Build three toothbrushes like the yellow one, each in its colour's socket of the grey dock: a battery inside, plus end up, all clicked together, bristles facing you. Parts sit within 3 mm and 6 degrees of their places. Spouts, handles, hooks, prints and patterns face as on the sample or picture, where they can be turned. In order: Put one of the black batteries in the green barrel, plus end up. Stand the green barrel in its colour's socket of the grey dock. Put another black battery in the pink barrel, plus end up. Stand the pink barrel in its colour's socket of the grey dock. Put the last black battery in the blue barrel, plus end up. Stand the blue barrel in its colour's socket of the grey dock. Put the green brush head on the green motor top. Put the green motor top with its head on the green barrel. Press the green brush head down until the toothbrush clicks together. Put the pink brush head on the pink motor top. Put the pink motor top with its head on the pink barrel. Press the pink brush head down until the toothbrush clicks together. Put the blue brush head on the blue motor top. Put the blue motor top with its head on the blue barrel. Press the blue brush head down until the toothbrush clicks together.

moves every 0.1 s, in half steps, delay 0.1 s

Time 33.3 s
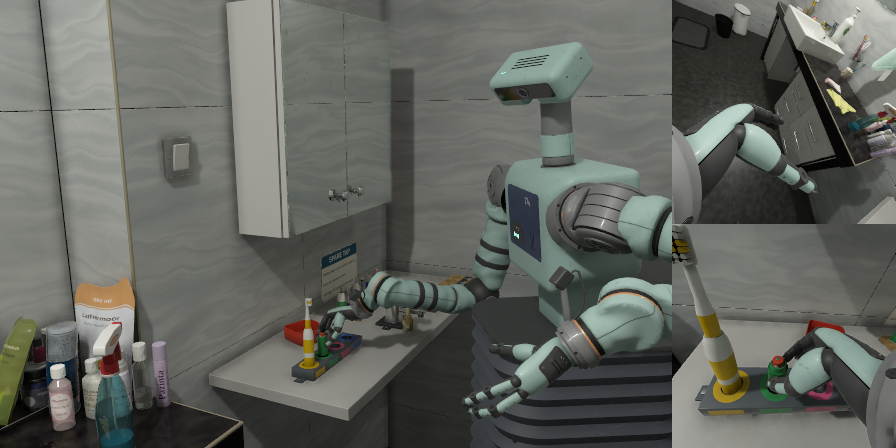C511 R487646611450578463441500581011t512523604i513555605m506538553e592624636 L546591445435537566550455574081t513510603i518411604m503411605e660562443

R500522502
R500518502t501508498i501492498
R502510502t500503499i500497499
Rt500499500i500501500
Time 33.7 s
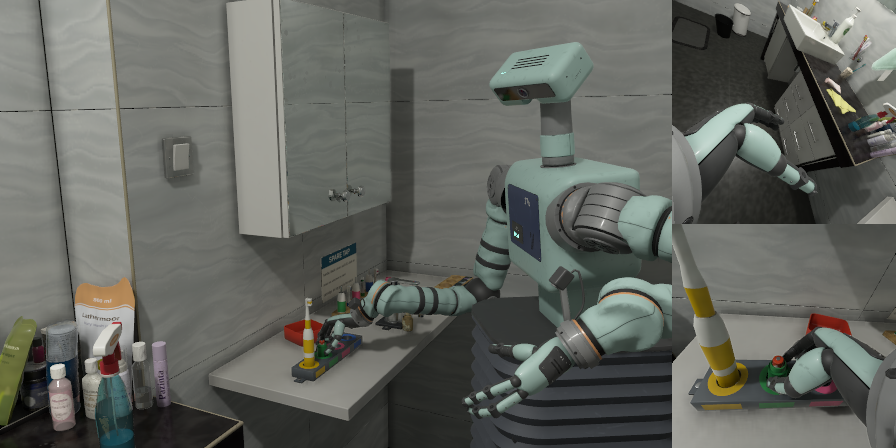C511 R487650611450578463441500581012t512522604i512556605m506538553e592625636 L546591445435537566550455574081t513510603i518411604m503411605e660562443

Rt500499500i500501500
Rt500498500i500502500
Rt500497500i500502500
Rt500495500i500505500m500500501
Rm500499505
Rm500500505
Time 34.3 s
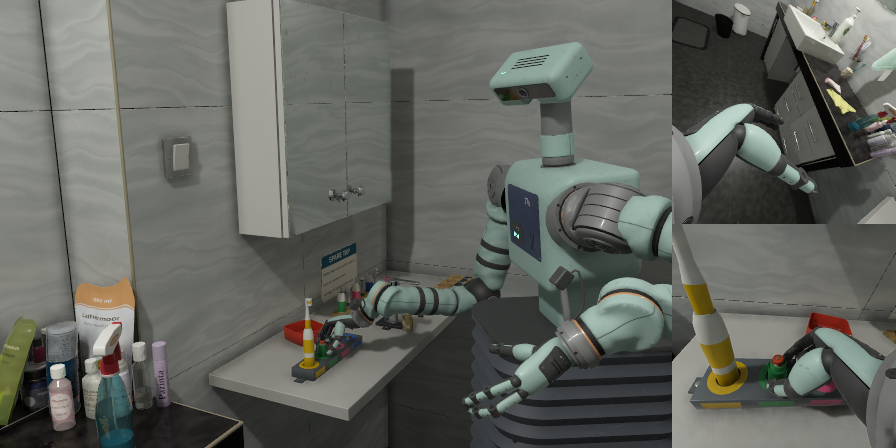C511 R487650611450578463441500581019t512517604i512561605m506537555e592625636 L546591445435537566550455574081t513510603i518411604m503411605e660562443

Rm500500505
Rt501499500m499500505
hold
hold
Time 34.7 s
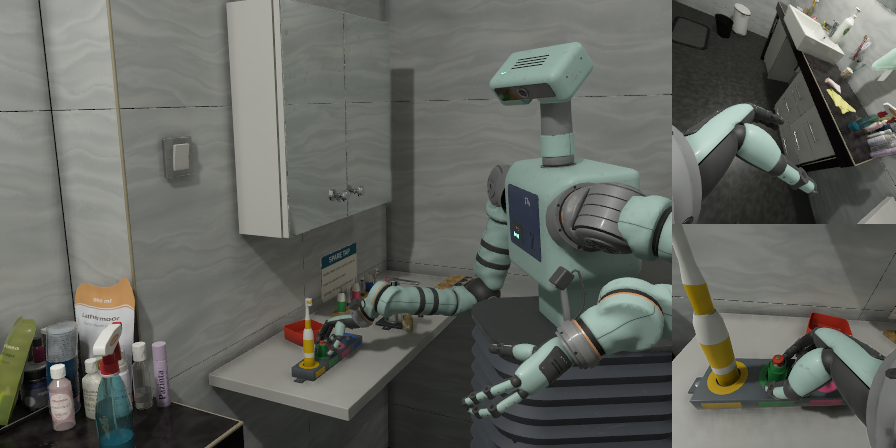C511 R487650611450578463441500581021t513516604i512562605m505537561e592625636 L546591445435537566550455574081t513510603i518411604m503411605e660562443

Rm500500501
hold
R502496502
R507486507m500500501e504498513
R516474516t500502500i500497500
R524464533500506500500t500505500i500495500
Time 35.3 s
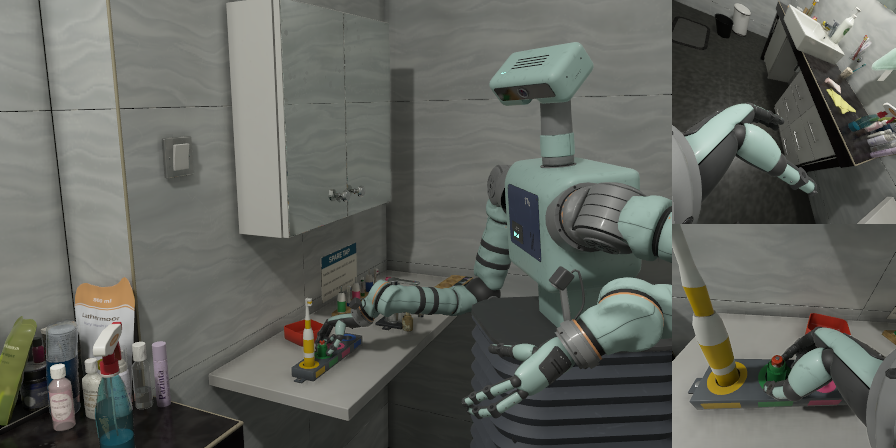C511 R488648612450578463441500580021t513516604i513563605m505536562e593624638 L546591445435537566550455574081t513510603i518411604m503411605e660562443

R529458554500512500500
R533460575500520500500t500504500i500496500
R532462591500526500500t500501500e531500512
R534464597500530500500t500506499i501493499m500500498e527498512
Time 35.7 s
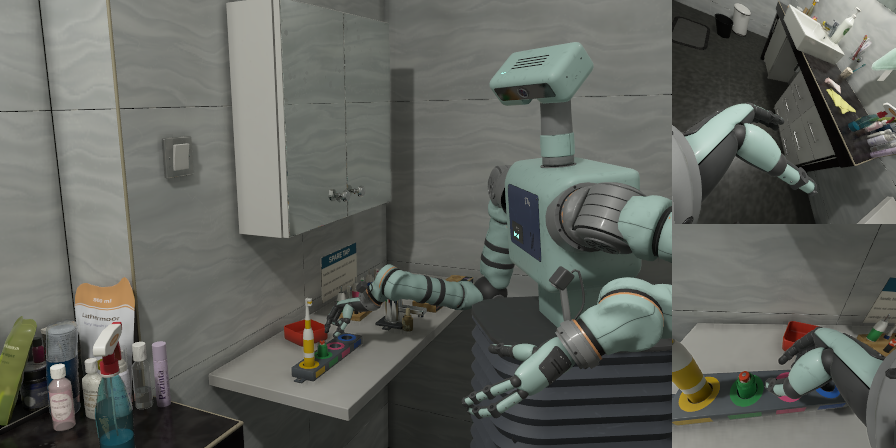C511 R496639628445578470452500588014t513521604i513557605m505536562e600625640 L546591445435537566550455574081t513510603i518411604m503411605e660562443

R533464599500530500500t500499500i500499500m500501500e523498507
R531466599500530498500t500503499i500496499m500500499e518500504
R531466599502532498500t500499501i500503501m500500501e510500503
R531466599502532500500e507498505
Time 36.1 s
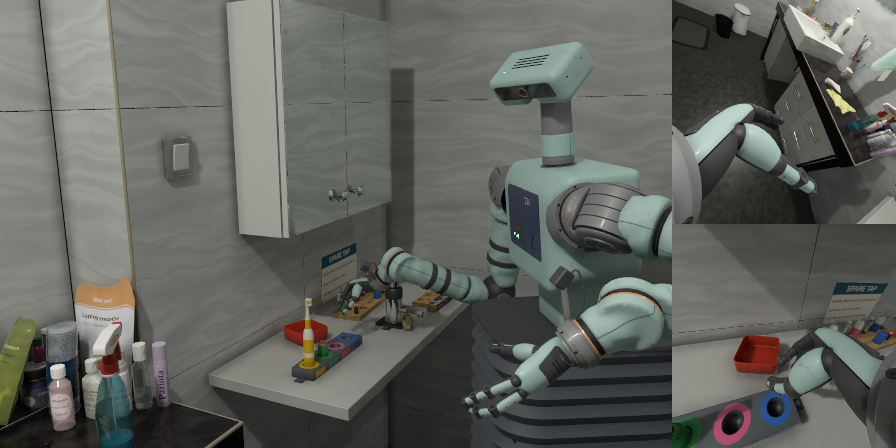C511 R503631649441579483473500596010t513523604i513554605m505537562e604624642 L546591445435537566550455574081t513510603i518411604m503411605e660562443

R533470601500530500500e505498507
R533474601500530498500e501498508
R535478601500532498500e498496512
R535480601502532500500e500494514
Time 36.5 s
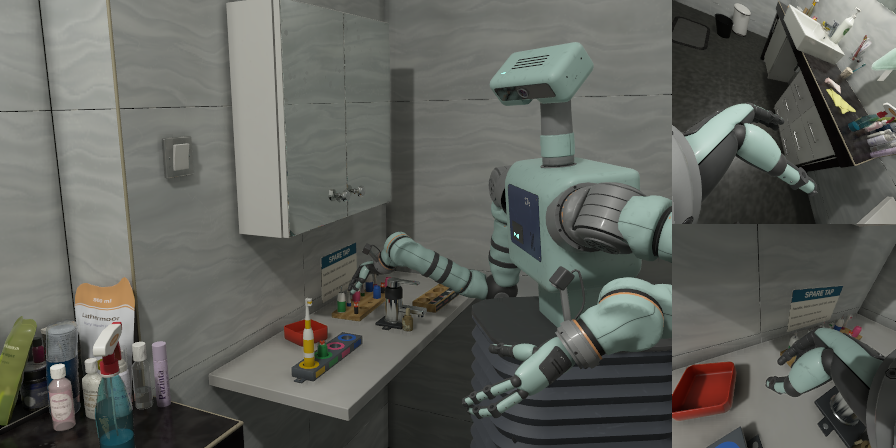C511 R509626669439579495492501600012t513522605i513557606m505537562e605623644 L546591445435537566550455574081t513510603i518411604m503411605e660562443

R537486602502530500500e500494516
R537494602500528498500e501494520
R539500600500528498500e503492523
R541508600500528500500e509490523
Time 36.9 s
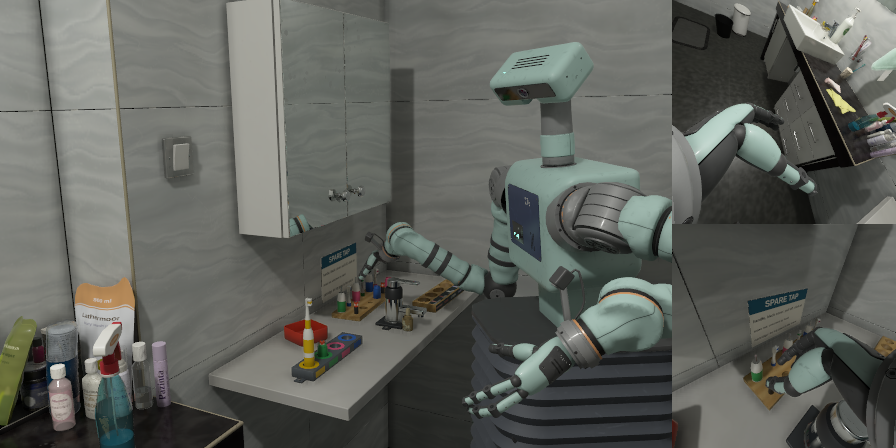C511 R517624691440579508514501599012t513522605i513557606m505537562e606622649 L546591445435537566550455574081t513510603i518411604m503411605e660562443

R544514599502526500500e513488526
R546520595502524498500e517488526
R548522595500522498500e516486528
R550524593500520500500e518484529
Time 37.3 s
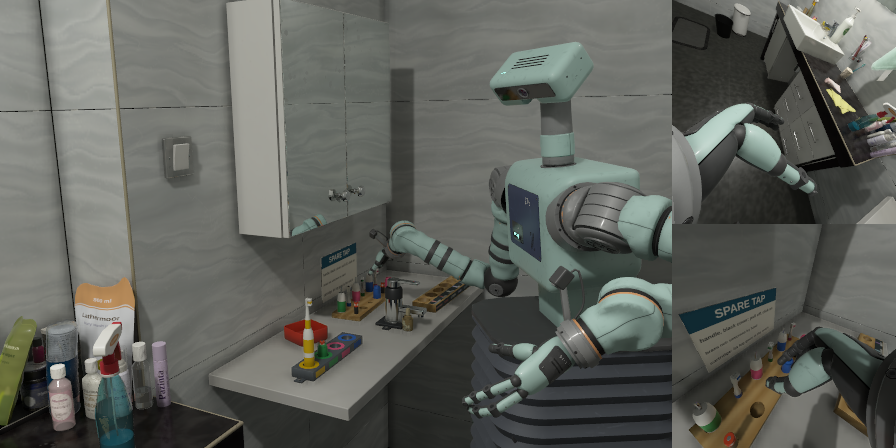C511 R528629715443580520533500594012t513522605i513557606m505537562e609619655 L546591445435537566550455574081t513510603i518411604m503411605e660562443

R553526590500518500500e519484527
R550526581500516498500e517484526
R543524572500514498500e513484524
R533518553500510500500
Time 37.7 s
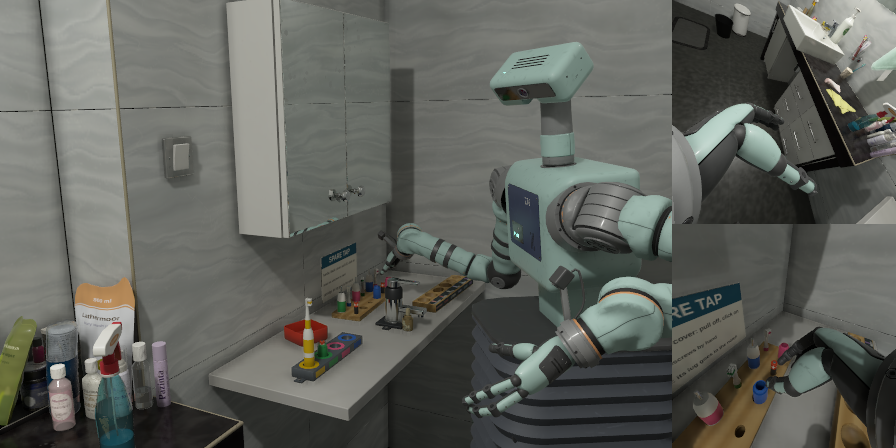C511 R539635734446580526545501590012t513522605i513557606m505537562e613615661 L546591445435537566550455574081t513510603i518411604m503411605e660562443

R522510533502506500500
R510504515
hold
hold
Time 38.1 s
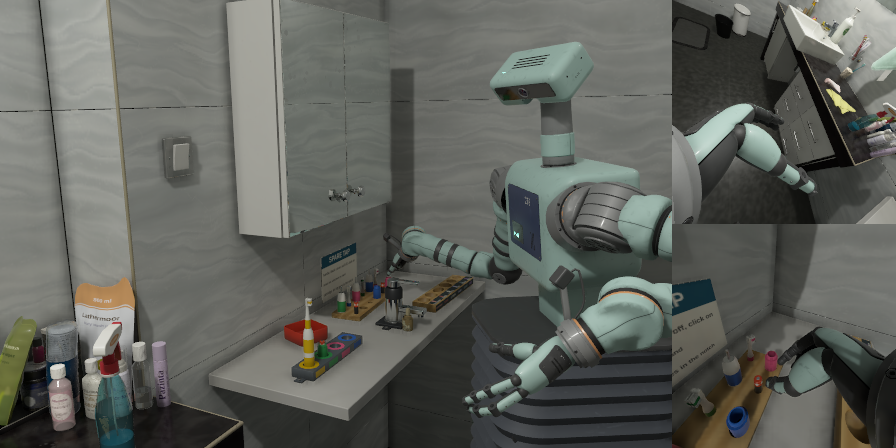C511 R542637738447580528547500588012t513522605i513557606m505537562e614614662 L546591445435537566550455574081t513510603i518411604m503411605e660562443

hold
R500498500
hold
R500498498
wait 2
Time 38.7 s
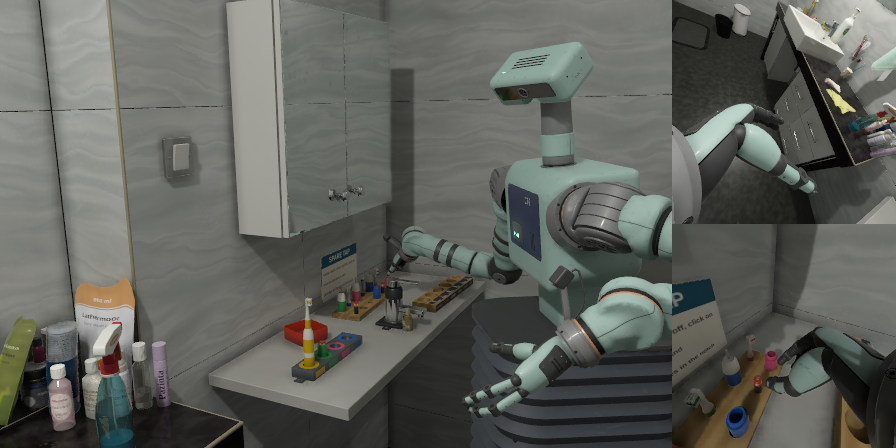C511 R542637738447580528547500588012t513522605i513557606m505537562e614614662 L546591445435537566550455574081t513510603i518411604m503411605e660562443

hold
R491510505
R483524508498502500500
R476532511
R474536513
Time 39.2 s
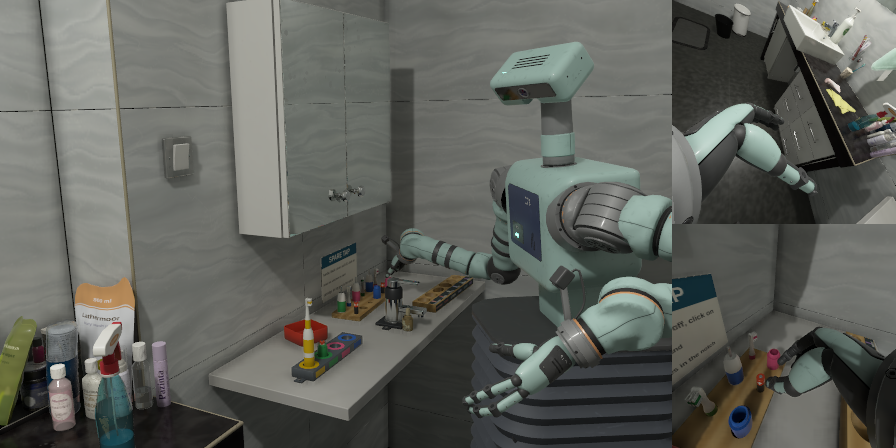C511 R539641739447580528548501588012t513522605i513557606m505537562e610614662 L546591445435537566550455574081t513510603i518411604m503411605e660562443

R478530511
R487520508
R494508503
hold
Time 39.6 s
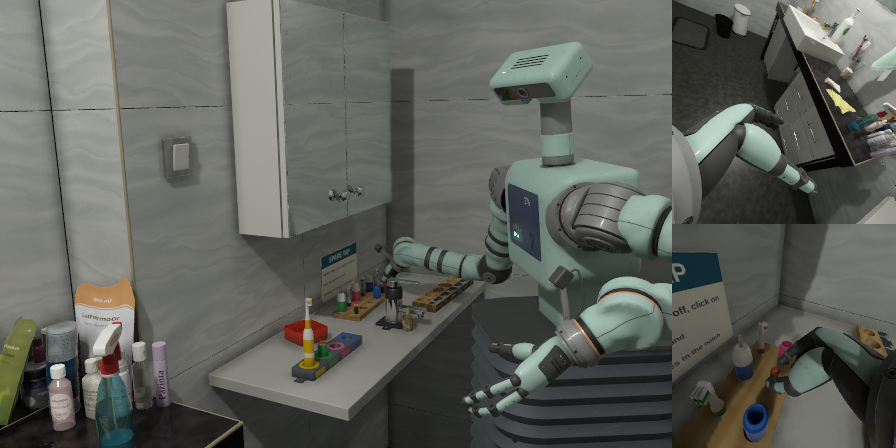C511 R535647741447580528548500588012t513522605i513557606m505537562e607614663 L546591445435537566550455574081t513510603i518411604m503411605e660562443

R500498500
Rt500504500i500495500
Rt500506500i500493500
Rt500506500i500493500
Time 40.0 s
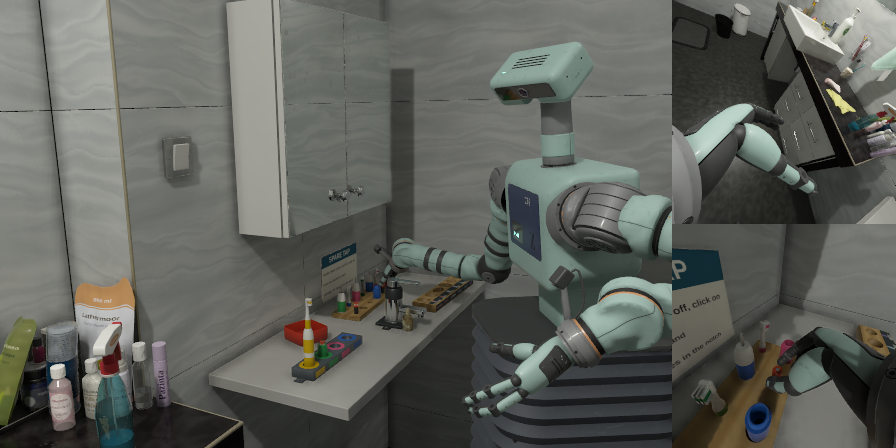C511 R535647741447580528548500588008t513525605i513553606m505537562e606614663 L546591445435537566550455574081t513510603i518411604m503411605e660562443

Rt500506500i501492500
Rt500506500i501493500
Rt500504499i501494498
Rt500509496i501490495m500500498
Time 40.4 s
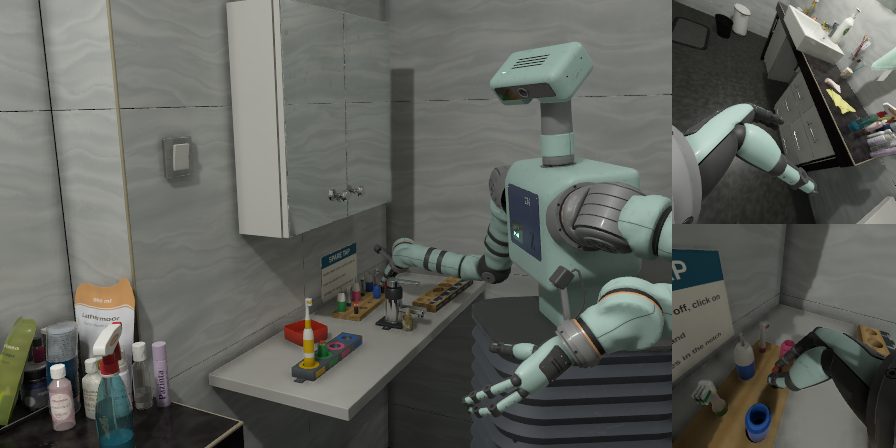C511 R535646741447580528548500588003t513528606i514549607m505537562e607614663 L546591445435537566550455574081t513510603i518411604m503411605e660562443

Rt501515494i502486493m500500497
hold
Rt502515495i502486495m500500497
hold
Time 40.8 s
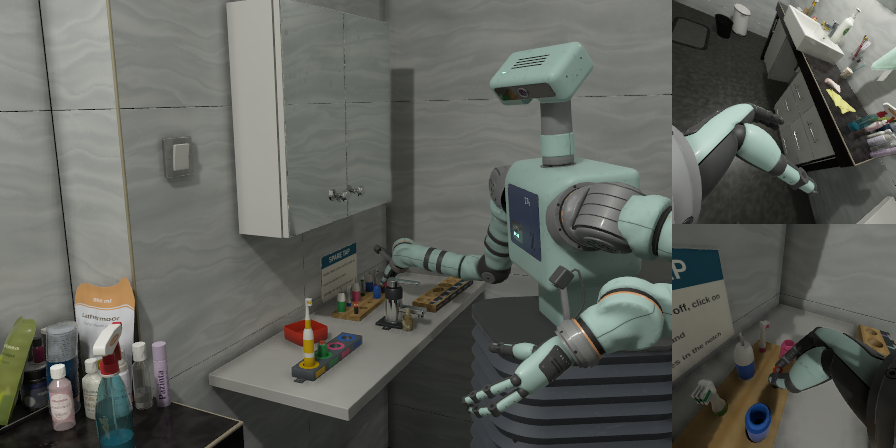C511 R535647741447580528548500588002t513528604i513548605m505537559e607614663 L546591445435537566550455574081t513510603i518411604m503411605e660562443

Rm500500497
hold
R500496500
R500486500m500500498e503496506
R500472500e505496507
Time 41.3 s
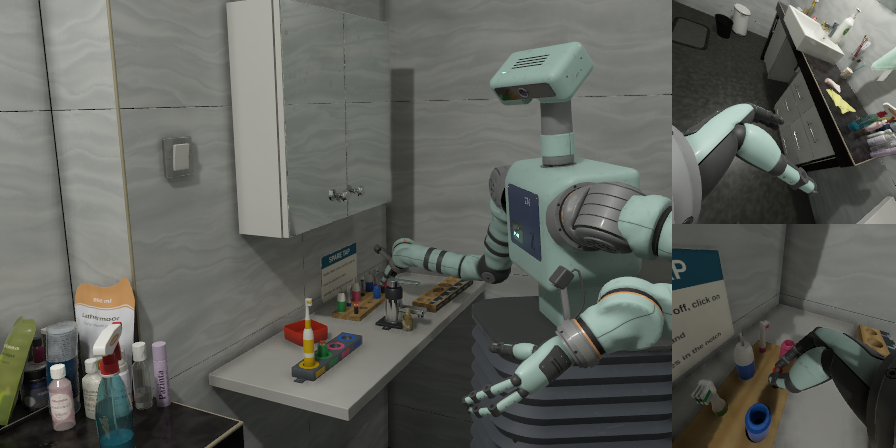C511 R535646741447580528548501588002t513528604i513548606m505537556e607614664 L546591445435537566550455574081t513510603i518411604m503411605e660562443

R502454500e501496506
R503438504m500500498e499494510
R512426520500502498500e500486518
R520426535e500480528
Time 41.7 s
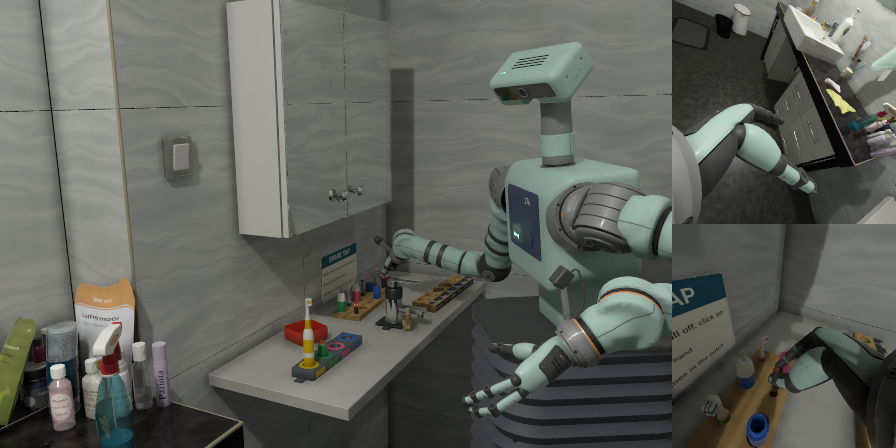C511 R537633743448580529548500588002t513528604i513548606m505537554e607612666 L546591445435537566550455574081t513510603i518411604m503411605e660562443

R524454550e504474531
R523488557e506474529
R515510540
R506520517500498500500
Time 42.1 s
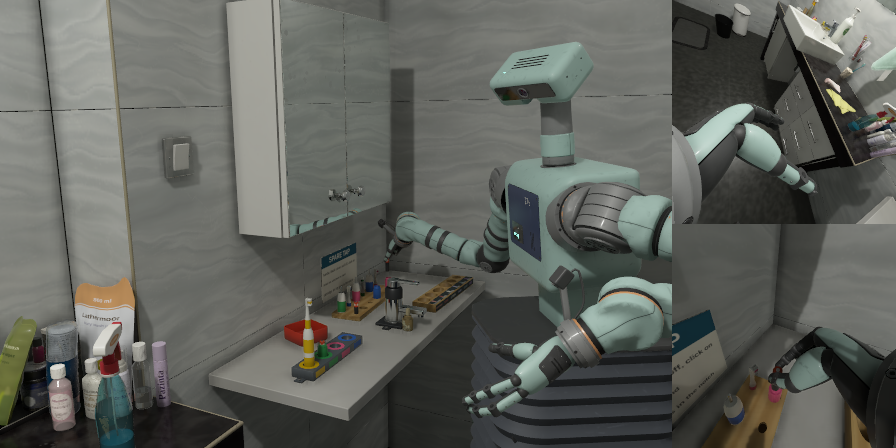C511 R541629753448581528548500587002t513528604i513548606m505537554e608607672 L546591445435537566550455574081t513510603i518411604m503411605e660562443

R501512504
R502502500502500500500
hold
hold
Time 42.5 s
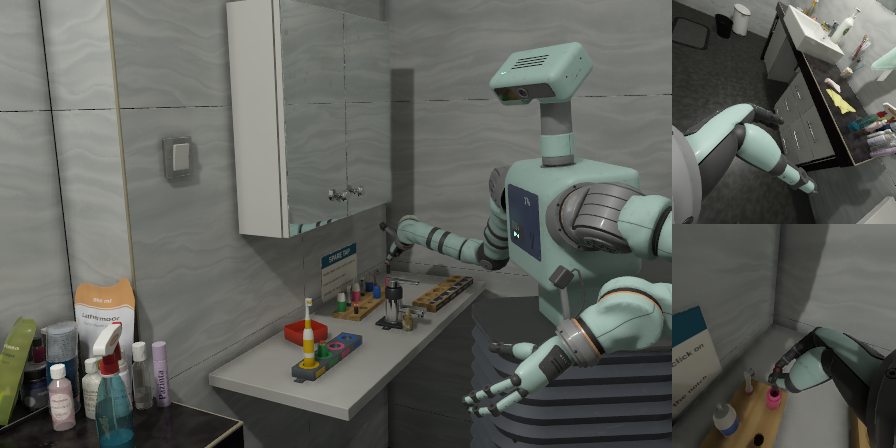C511 R541631754448580529548500588002t513528604i513548606m505537554e608607672 L546591445435537566550455574081t513510603i518411604m503411605e660562443

R500498498498500502500
R498502498496500503500
R498508500496500503500
R500514500
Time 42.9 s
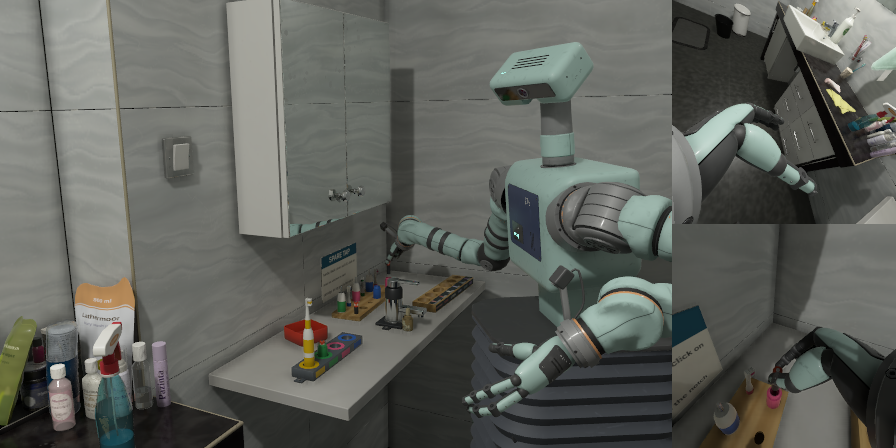C511 R541632754446580527548502588002t513528604i513548606m505537554e608607672 L546591445435537566550455574081t513510603i518411604m503411605e660562443

R502520498
R500524498
R500530500
R500532500
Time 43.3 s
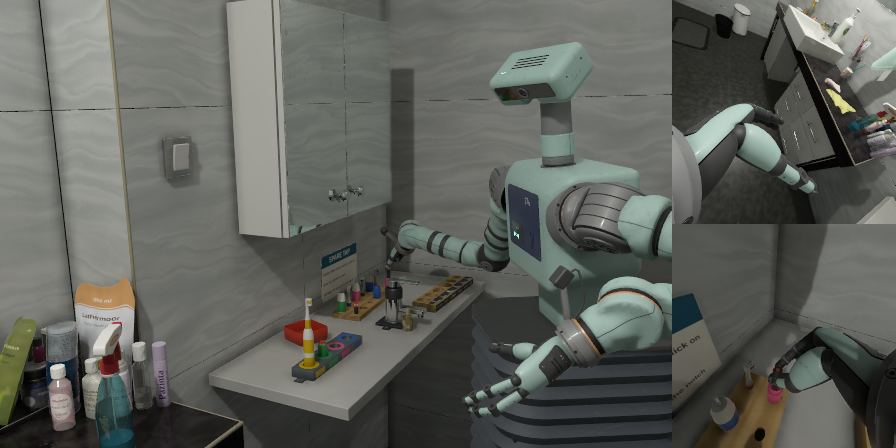C511 R541638754446580526548503588002t513528604i513548606m505537554e608608671 L546591445435537566550455574081t513510603i518411604m503411605e660562443

R500528500
R500520500t502511496i502489496m500501499
R500510498t501504499i501496499m500500499
Rt500499500i500501500m500499500
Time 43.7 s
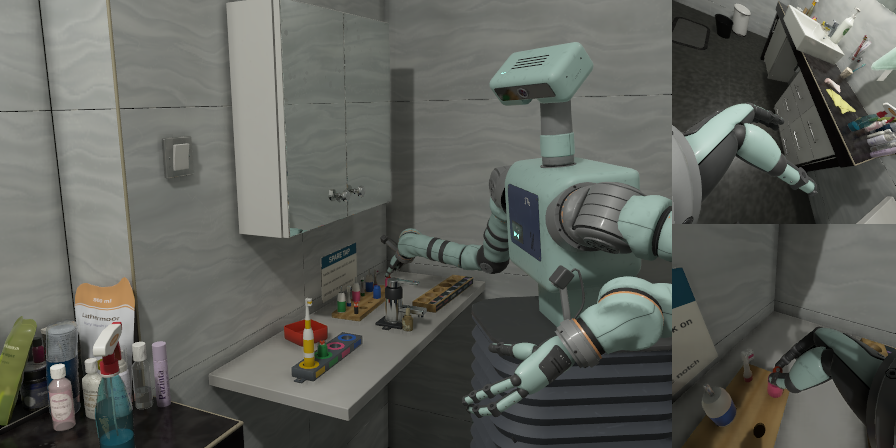C511 R541644754446580526548503588003t513528604i513549606m505538553e607609670 L546591445435537566550455574081t513510603i518411604m503411605e660562443

Rt500499500m500499501
Rt500498500i500502500
Rt500498500i500502500
Rt500495500i499507500m500500501
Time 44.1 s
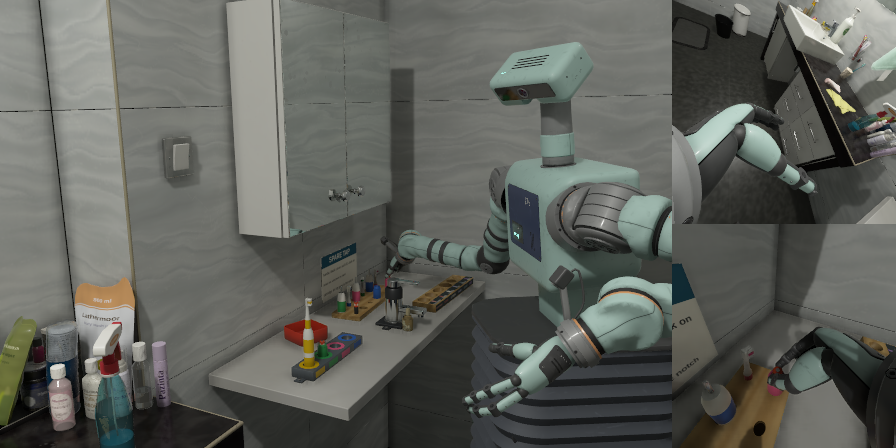C511 R541644754446580526548503588005t513526605i513551606m505537554e607609670 L546591445435537566550455574081t513510603i518411604m503411605e660562443

Rt500490500i499511500m500500503
Ri499511500
Rm500500506
Rm500500505
